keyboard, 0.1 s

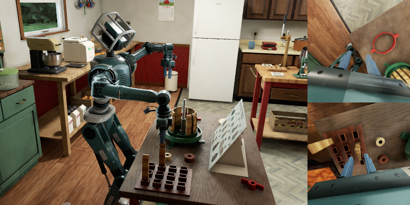R 56 620 1213, 2 100 0, 18 0 98, 32. L 111 518 2026, 1 100 0, 60 -1 -80, 44. Base. Camera 799, 1 34 94, 100 -2 0

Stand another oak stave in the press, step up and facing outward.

R> f7
